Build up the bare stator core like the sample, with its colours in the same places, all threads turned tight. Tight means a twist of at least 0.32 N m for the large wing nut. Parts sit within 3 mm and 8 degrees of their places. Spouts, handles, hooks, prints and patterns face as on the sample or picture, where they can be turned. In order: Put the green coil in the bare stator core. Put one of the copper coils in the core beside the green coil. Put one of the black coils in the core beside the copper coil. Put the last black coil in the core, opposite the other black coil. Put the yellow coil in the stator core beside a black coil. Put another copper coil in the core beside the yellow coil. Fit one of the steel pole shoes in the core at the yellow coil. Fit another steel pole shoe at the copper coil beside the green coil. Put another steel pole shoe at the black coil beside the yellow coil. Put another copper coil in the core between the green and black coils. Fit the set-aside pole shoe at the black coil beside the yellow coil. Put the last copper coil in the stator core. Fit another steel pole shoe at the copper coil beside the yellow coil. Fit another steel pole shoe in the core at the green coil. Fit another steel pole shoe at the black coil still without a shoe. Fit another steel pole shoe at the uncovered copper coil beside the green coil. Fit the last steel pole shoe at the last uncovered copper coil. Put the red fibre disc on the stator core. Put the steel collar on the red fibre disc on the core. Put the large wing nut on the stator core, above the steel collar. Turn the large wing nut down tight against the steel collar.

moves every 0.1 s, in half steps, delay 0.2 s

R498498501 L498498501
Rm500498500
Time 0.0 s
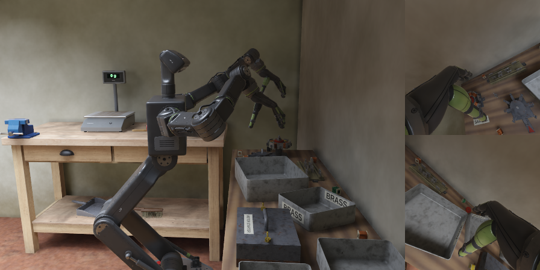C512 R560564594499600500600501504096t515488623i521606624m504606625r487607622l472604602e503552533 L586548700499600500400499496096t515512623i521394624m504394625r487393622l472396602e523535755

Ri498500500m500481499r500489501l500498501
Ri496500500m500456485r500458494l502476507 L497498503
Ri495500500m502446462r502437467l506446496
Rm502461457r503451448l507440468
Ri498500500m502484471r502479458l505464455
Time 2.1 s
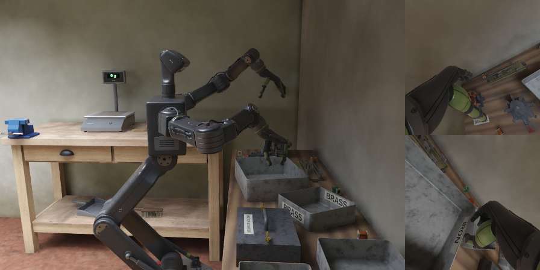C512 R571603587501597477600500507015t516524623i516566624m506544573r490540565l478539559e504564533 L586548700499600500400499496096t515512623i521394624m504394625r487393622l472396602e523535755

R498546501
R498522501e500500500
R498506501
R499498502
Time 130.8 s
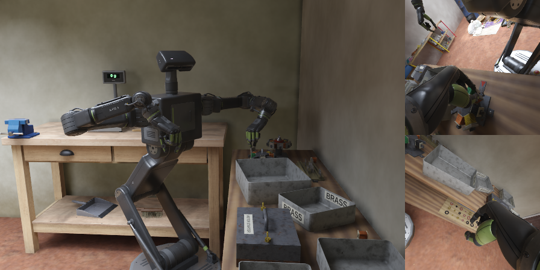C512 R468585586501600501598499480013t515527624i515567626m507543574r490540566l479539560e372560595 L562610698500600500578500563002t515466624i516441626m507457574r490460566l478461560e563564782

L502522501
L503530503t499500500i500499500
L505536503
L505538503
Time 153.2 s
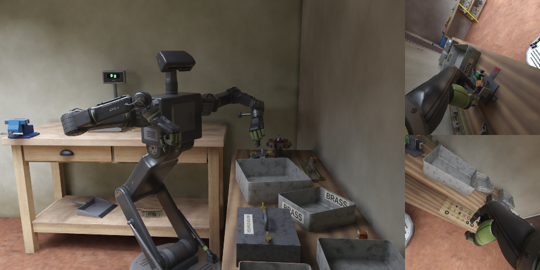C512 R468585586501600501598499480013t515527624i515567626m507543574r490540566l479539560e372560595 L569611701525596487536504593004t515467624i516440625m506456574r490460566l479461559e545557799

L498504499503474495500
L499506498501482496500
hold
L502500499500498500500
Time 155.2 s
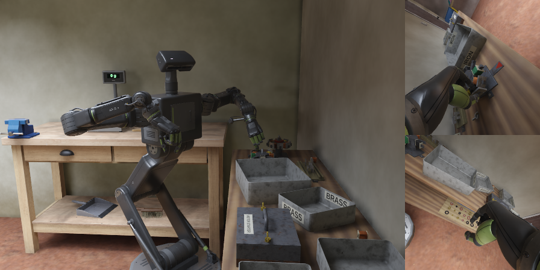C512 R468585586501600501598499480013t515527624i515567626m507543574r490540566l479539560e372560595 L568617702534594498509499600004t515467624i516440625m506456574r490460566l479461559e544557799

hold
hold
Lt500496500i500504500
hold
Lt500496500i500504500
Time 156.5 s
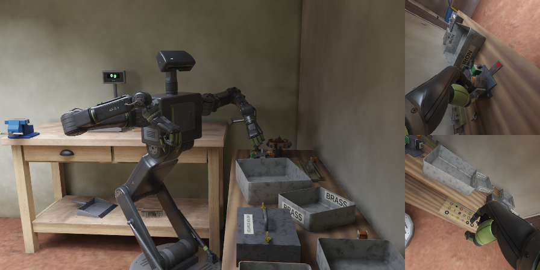C512 R468585586501600501598499480013t515527624i515567626m507543574r490540566l479539560e372560595 L568618701534594498509499600000t515461624i516447625m506456572r490460564l479461558e545557799

Lm500500497l500500498
Lm500500497r500500497l500499498
hold
L496498501m500500497r500499497l500499498
L494496502
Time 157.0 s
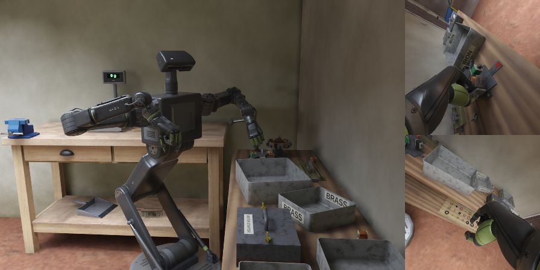C512 R468585586501600501598499480013t515527624i515567626m507543574r490540566l479539560e372560595 L569618701534594498509499600000t515461624i517446625m506456568r490460560l479460554e545557799

L492492502m500500497l500499498
L493484506m500499498r499499499
L496472516
L499466523
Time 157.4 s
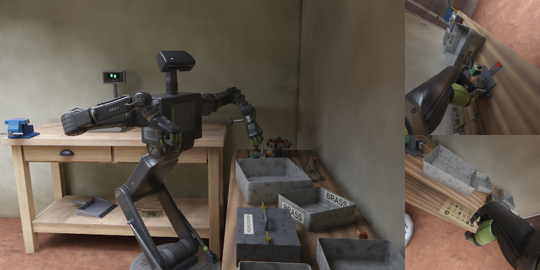C512 R469585586501600501598499480013t515527624i515567626m507543574r490540566l479539560e372560595 L568618702534594498509499600000t515461624i517446625m506456565r490459558l478459552e544557800

L500470521499504504500t503485494m500499499r500499499l500499499
L500480515501508510500
L501488516503512518500
L496492522506516525500
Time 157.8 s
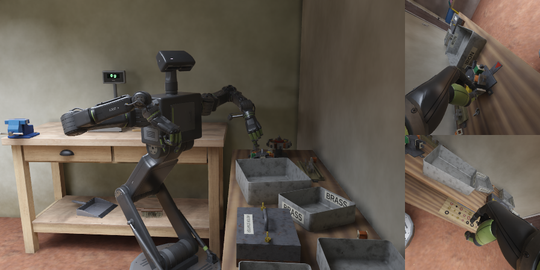C512 R468585586501600501598499480013t515527624i515567626m507543574r490540566l479539560e372560595 L567612706533594497511499599000t515460624i517446625m506455563r490458557l478458551e538554803

L495494526507520531500
L494498529507520531500
L492502530509520531500
L492504530511522530500
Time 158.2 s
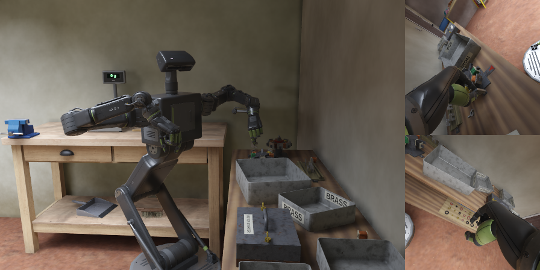C512 R468585586501600501598499480013t515527624i515567626m507543574r490540566l479539560e372560595 L566610710518598498520499598000t515460624i517446625m506454563r490458556l478458551e538554803

L492508530513522529500
L492512530515520529500
L492514530515520529500
L492516530515520529500
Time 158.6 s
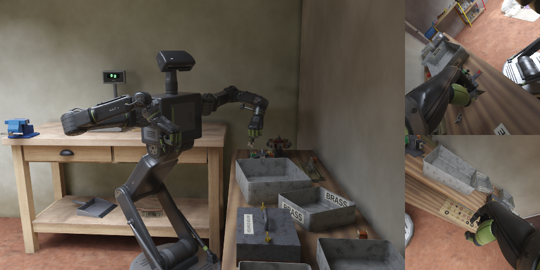C512 R468585586501600501598499480013t515527624i515567626m507543574r490540566l479539560e372560595 L563611718493600505538498592000t515460624i517446625m506454563r490458556l478458551e542556801

L492520528517520528500
L492522528518520526500
L490526528520520525500
L489534526520520525500t504485494r500499500
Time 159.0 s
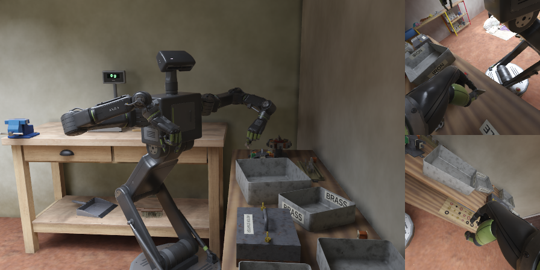C512 R468585586501600501598499480013t515527624i515567626m507543574r490540566l479539560e372560595 L561614724476596517550498586000t515460624i517446625m506454563r490458556l478458551e549559796

L490544524521520523500
L492548521521520521500
L494546514515514514500
L498538507509508508500
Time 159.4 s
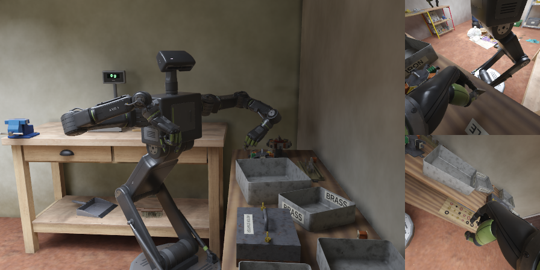C512 R468585586501600501598499480013t515527624i515567626m507543574r490540566l479539560e372560595 L558622732461584537565497576000t516460624i518446625m506454563r490457556l478458551e556563790

L499522502
hold
hold
hold
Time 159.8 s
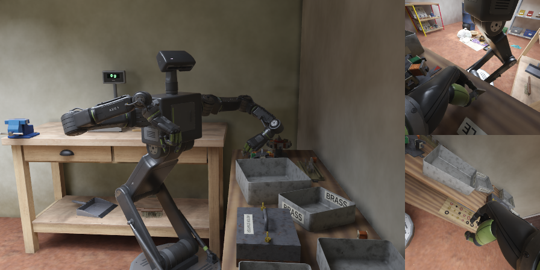C512 R469585586501600501598499480013t515527624i515567626m507543574r490540566l479539560e372560595 L557630734457577547571496571000t516460624i518446625m506454563r490457556l478458551e560568785

hold
L500506500
L502512499t504486495i502514494
L503514497
L505512494t504487495i501514494
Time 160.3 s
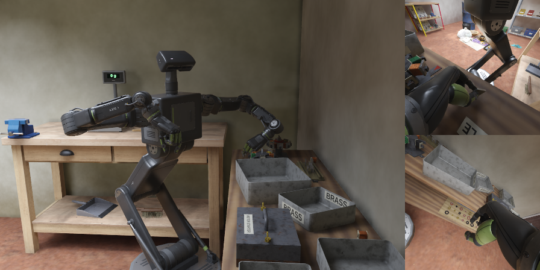C512 R468585586501600501598499480013t515527624i515567626m507543574r490540566l479539560e372560595 L557630734458578546571496571000t516460624i518446625m506454563r490457556l478458551e560568785

L506510492t503487495
L508510491
L508512491i501513495
L507512494
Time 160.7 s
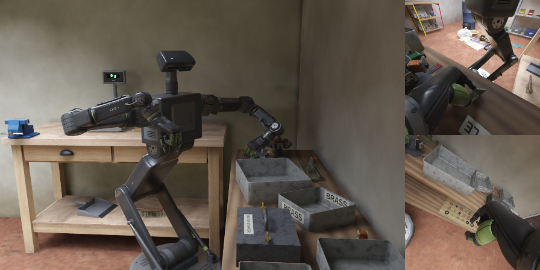C512 R468585586501600501598499480013t515527624i515567626m507543574r490540566l479539560e372560595 L558633733457578547571496571000t517461624i517446625m506454563r490457556l478458551e561569784

L503506497
Lt500488496i502513495
hold
hold
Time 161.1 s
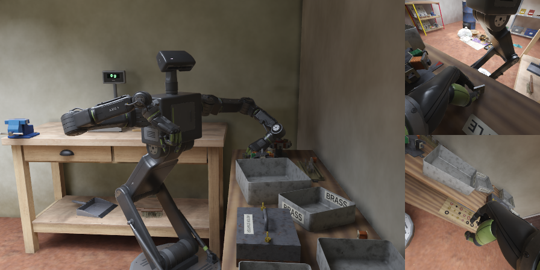C512 R469585586501600501598499480013t515527624i515567626m507543574r490540566l479539560e372560595 L559635732457577547571496571000t519460624i516446625m506454562r490457556l478458551e563571782

L500500500499500502500
L502500501495500504500
L503500503490500507500
L504500505488500510500t498489496
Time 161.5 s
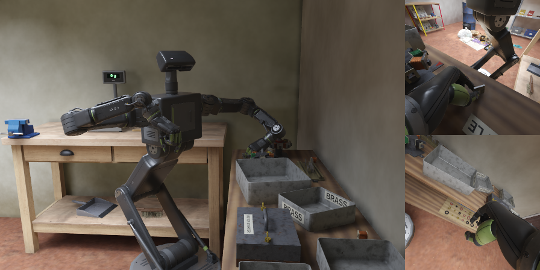C512 R468585586501600501598499480013t515527624i515567626m507543574r490540566l479539560e372560595 L559635732456577546571498571000t518460624i516446625m506454562r490457556l478458551e563571782

L505500503490500509500
L502500501493500506500
hold
L500500500498500501500
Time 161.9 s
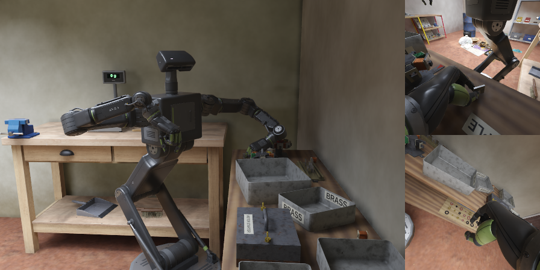C512 R468585586501600501598499480013t515527624i515567626m507543574r490540566l479539560e372560595 L560635732451578540570507571000t518460624i516446625m506454562r490457556l478458551e563571782

hold
hold
L502500501
Lt498492497i502510496
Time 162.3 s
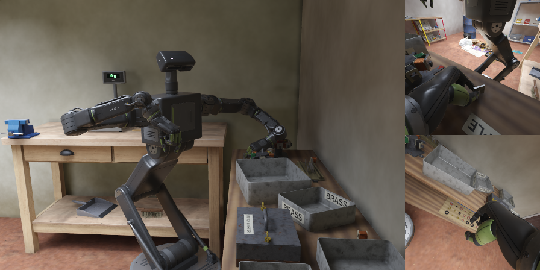C512 R468585586501600501598499480013t515527624i515567626m507543574r490540566l479539560e372560595 L560635732451578540570509571000t518460624i516446625m506454562r490457556l478458551e563571782

Lt500497499i501504499
Lt500501500i500499500
L500498500t500503500i499497500
Lt500505500i499495500
Lt499509500i499491499m500502504r500502503l501502502
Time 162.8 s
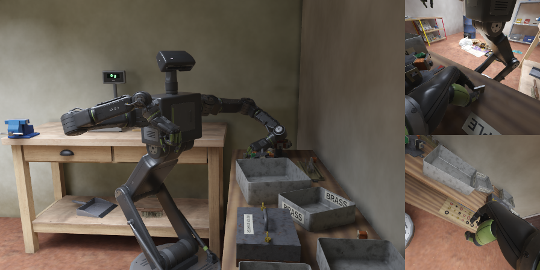C512 R468585586501600501598499480013t515527624i515567626m507543574r490540566l479539560e372560595 L560635732451578539570509571000t518462624i516445626m506454562r490457556l478458551e563571782

Lt498506500i499493500m500503505r500503504l501503504
Lm500501505r500502507l500501504
Lm500500503l500501503
Lm500500502r500500504
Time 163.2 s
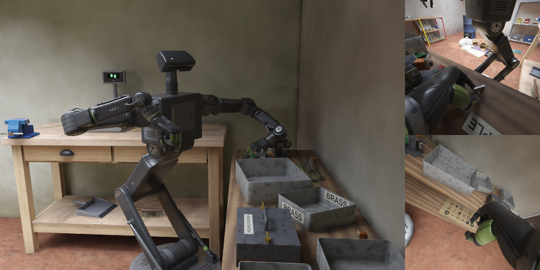C512 R469585586501600501598499480013t515527624i515567626m507543574r490540566l479539560e372560595 L560635732451578539570509571008t517469624i515437625m507457566r490459559l479460553e563571782

Li500501500m500500502l500500502
Lm500500502r500500502l500500502
Lm500500502
L500498500t499500501m500500502l500500502
L500486500m500500502
L500472500m500500502l501500501
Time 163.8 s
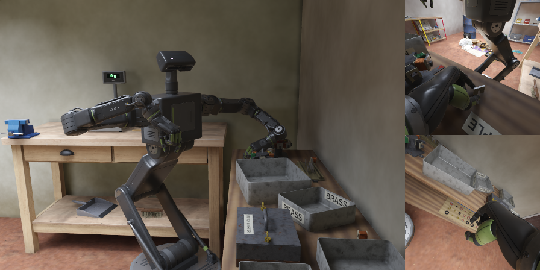C512 R469585586501600501598499480013t515527624i515567626m507543574r490540566l479539560e372560595 L560635732451578539570509571008t516470624i515436625m507457570r490460565l478461558e563571782

L504452499499498498500m499500502l501500501
L516438497496492493500t500505500i500495500
L538438493490486486500t500507500i500493500m500499502
L561446488486480481500m500499501
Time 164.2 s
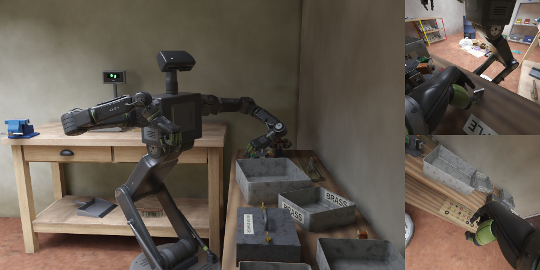C512 R469585586501600501598499480013t515527624i515567626m507543574r490540566l479539560e372560595 L560631732451578539570509571008t515470625i515436625m507457572r490460566l479461559e562569783

L575458484485476477500
L579470485485474477500
L580478482486476475500
L580482482488476474500
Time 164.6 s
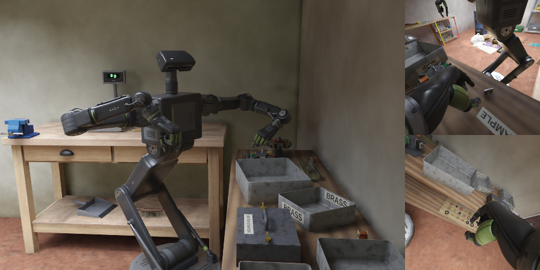C512 R468585586501600501598499480013t515527624i515567626m507543574r490540566l479539560e372560595 L570619730457586527562507578018t515476625i515430625m506456574r490460566l479461559e560566786

L582486480488476474500
L582490482490476474500
L580494480491476471500
L580496480491476471500
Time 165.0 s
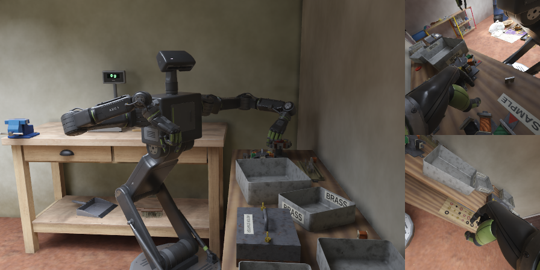C512 R469585586501600501598499480013t515527624i515567626m507543574r490540566l479539560e372560595 L591615724472596509546505589019t515477625i515429625m506456574r490460566l479461560e561566785

L580498480493476471500e510498491
L580502480494476473500e510494491
L579504478496476472500e510502484
L579508478497476470500e511508486
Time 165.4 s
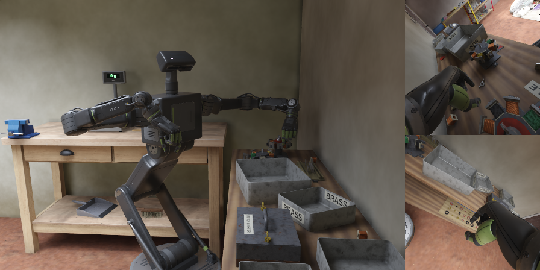C512 R469585586501600501598499480013t515527624i515567626m507543574r490540566l479539560e372560595 L608614720489599500531504595019t515477625i515429625m506456574r490460566l479461560e563566783

L577514479500476471500e510508484
L577516479500474471500
L571524481500476471500
L563532481502478472500
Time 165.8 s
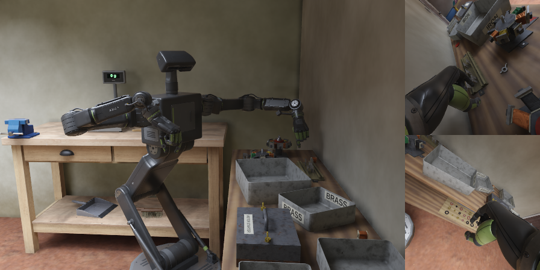C512 R469585586501600501598499480013t515527624i515567626m507543574r490540566l479539560e372560595 L626616715510599497514502599019t515477625i515429625m506456574r490460566l479461560e565567779

L542534487502484480500
L520530492500490487500
L506518498
L499506498501498498500
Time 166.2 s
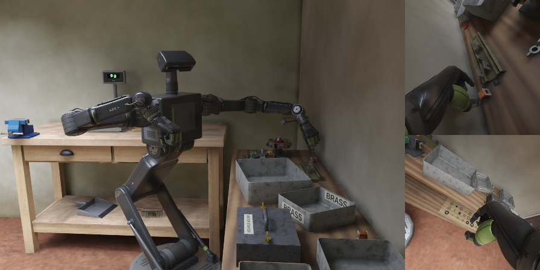C512 R469585586501600501598499480013t515527624i515567626m507543574r490540566l479539560e372560595 L642622711530596501497500600019t515477625i515429625m506456574r490460566l479461560e568570775

hold
L498498499
hold
hold
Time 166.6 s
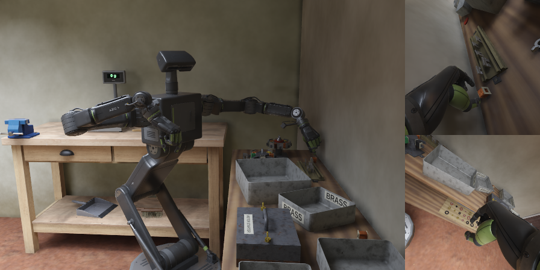C512 R469585586501600501598499480013t515527624i515567626m507543574r490540566l479539560e372560595 L644625711533594503494499600019t515477625i515429625m506456574r490460566l479461560e568570775

L496498501
hold
hold
L498496501
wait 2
L499510498
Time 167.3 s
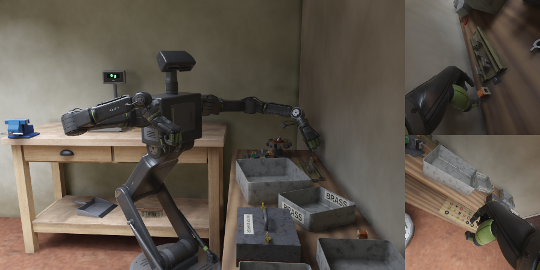C512 R469585586501600501598499480013t515527624i515567626m507543574r490540566l479539560e372560595 L643625711533594503494499600019t515477625i515429625m506456574r490460566l479461560e567570775

L499522498
L498530499
L498532501
L500526500
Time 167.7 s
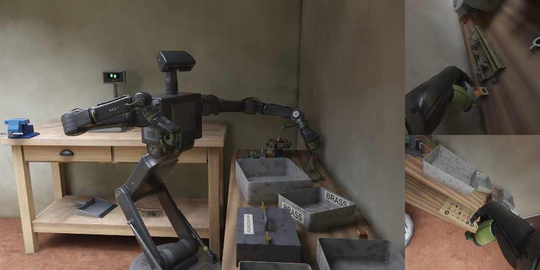C512 R469585586501600501598499480013t515527624i515567626m507543574r490540566l479539560e372560595 L643628711533594503494499600019t515477625i515429625m506456574r490460566l479461560e567571775

L500518500
L500508500498498499500
hold
L498496501500500500500
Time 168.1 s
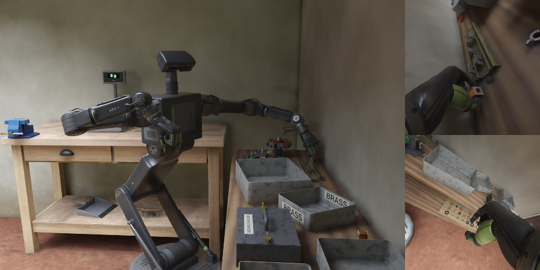C512 R469585586501600501598499480013t515527624i515567626m507543574r490540566l479539560e372560595 L644634711533594502494500600019t515477625i515429625m506456574r490460566l479461560e568573774

L498496501t500493500i500505500
hold
Lt500493500i500505500
Lt500494500i500505500
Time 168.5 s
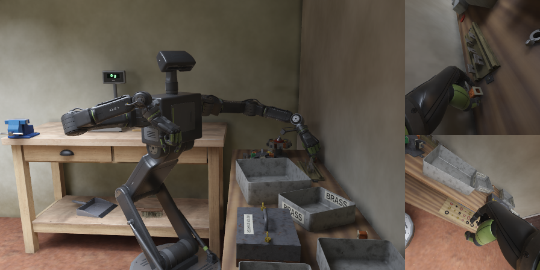C512 R469585586501600501598499480013t515527624i515567626m507543574r490540566l479539560e372560595 L643634711533594502493500600014t515473625i515432626m506456574r490460566l479461560e568573774

Lt500498499i500502499
Lt501491497i501510497m500500499r500500499l500500499
Lt502483494i503517494m500500497r500500497l500500497
Lt502478492i503521493
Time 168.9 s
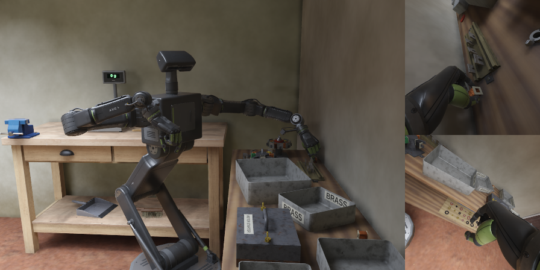C512 R469585586501600501598499480013t515527624i515567626m507543574r490540566l479539560e372560595 L643634711533594502493500600010t515470625i515434626m506456574r490460566l479461559e568573774

Lm500500497r500500497l501500497
Lm500500497r500500497
Lt502480493m500500497l501499498
Lm500500497r500500497l500500498
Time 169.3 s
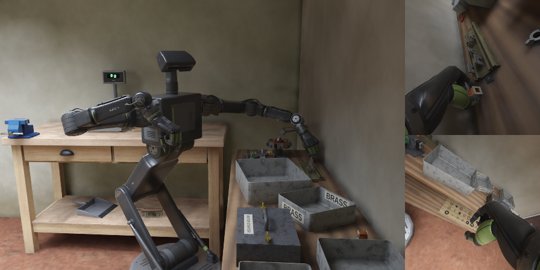C512 R469585586501600501598499480013t515527624i515567626m507543574r490540566l479539560e372560595 L643634711533594502493500600007t515468624i515435625m506456571r490460563l479460556e568573774

hold
L498496501m500500497r500499497l500500498
L498486501
L500474500m500500497l500499498
L500452500m500500497r499499499
L498432499
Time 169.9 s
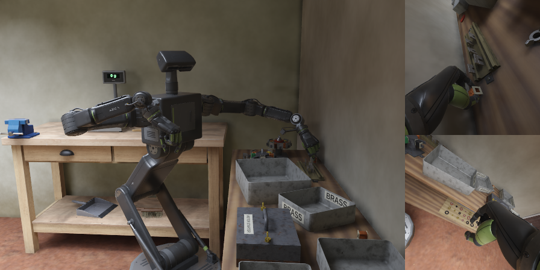C512 R469585586501600501598499480013t515527624i515567626m507543574r490540566l479539560e372560595 L643634711533594502493500600008t515468624i515435625m506456566r490459558l479460553e568572775

L498416499
L498410501m500499499r500499499l500499499
L498410501e502474501
L498420501
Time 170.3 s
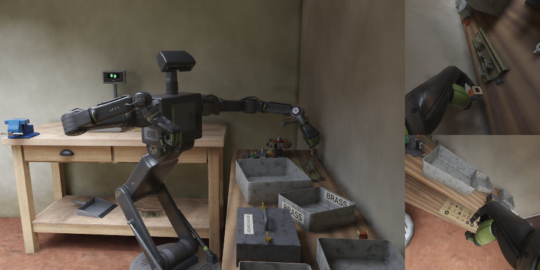C512 R469585586501600501598499480013t515527624i515567626m507543574r490540566l479539560e372560595 L644620711534594502493500600008t515468624i515435625m506456563r490458557l478459551e567569776

L498440501
L498464499
L499482498
hold
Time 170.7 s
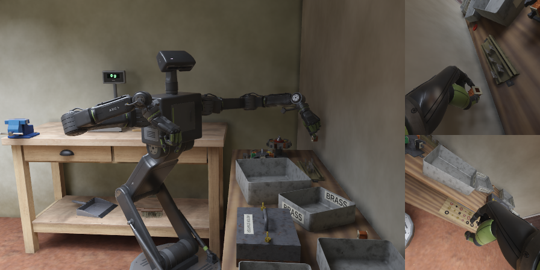C512 R469585586501600501598499480013t515527624i515567626m507543574r490540566l479539560e372560595 L644603711534594502493500600008t515468624i515435625m506455562r490458556l478458551e567565776

hold
L498498501
hold
B500499504
B500497510
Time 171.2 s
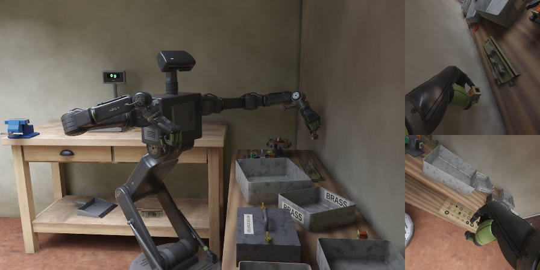C512 R469585586501600501598499480013t515527624i515567626m507543574r490540566l479539560e372560595 L644601711534594502493500600008t515468624i515435625m506455562r490458556l478458551e568565775

B499495517
B499493524
B499490532
B499488538
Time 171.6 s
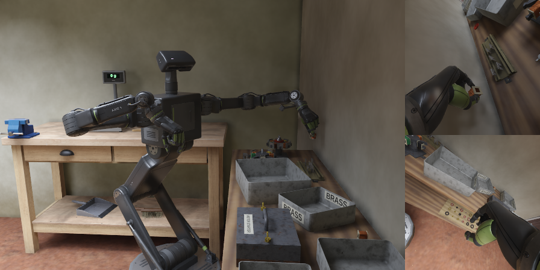C512 R472585585501600501599499484013t515527624i515567626m507543574r490540566l479539560e374560592 L642602717533594504489500599008t515468624i515435625m506455562r490458556l478458551e565565778

B499487544
B499485550
B499483556
B499482561
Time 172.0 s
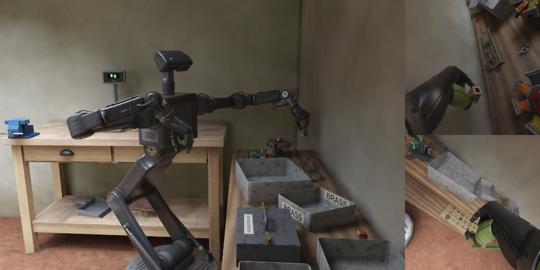C512 R482585584501600501600499496013t515527624i515567626m507543574r490540566l479539560e383560580 L635601736533594508477500597008t515468624i515435625m506455562r490458556l478458551e552565786

B499480566
B499479570
B499478573
Lt501480493i504521492r500499500 B499477576
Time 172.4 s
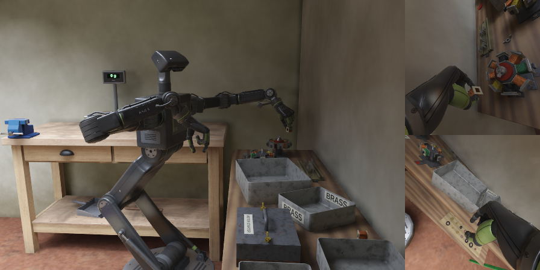C512 R496585585501600501599499512013t515527624i515567626m507543574r490540566l479539560e401560563 L621601759531594513462500592008t515468624i515435625m506455562r490458556l478458551e529565796

B499476579
B500475582
B500475583
B499475583
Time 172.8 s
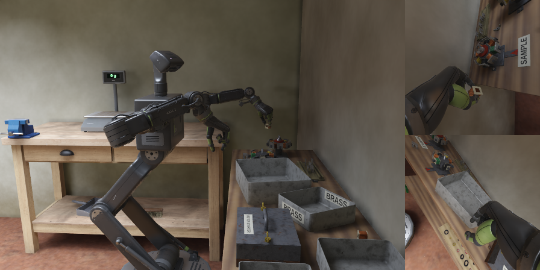C512 R517585591501600501593499538013t515527624i515567626m507543574r490540566l479539560e428560546 L593601792527594520439500579008t514468624i516435625m506455562r490457556l478458551e498565803

B499475583
B499475582
B499476581
B499477580
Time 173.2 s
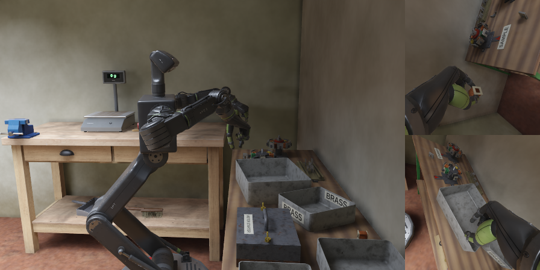C512 R535585601500600501580499560013t515527624i515567626m507543574r490540566l479539560e461560536 L558601815521594527421500561008t514468624i516435625m506455562r490457556l478458551e463565802

B499477578
B499478574
Lt503480493 B499479570
B499480566
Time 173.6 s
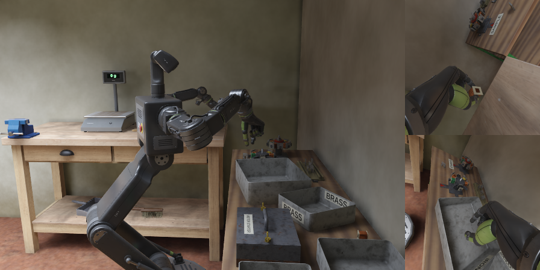C512 R550585615500600501563499578013t515527624i515567626m507543574r490540566l479539560e493560534 L520601828514594531408500540008t514468624i516435625m506455562r490457556l478458551e431565793

L500498500 B499481562
B499483557
B499485551
B499486545
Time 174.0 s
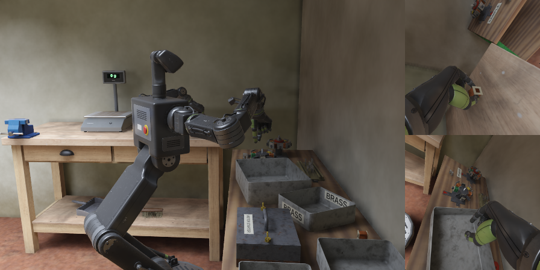C512 R559585629500600501547499588013t515527624i515567626m507543574r490540566l479539560e520560538 L488601832507594533402500521008t514468624i516436625m506455562r490457556l478458551e407565779

B499488539
Lt504480493i502520493 B499490532
B500493525
B500495519
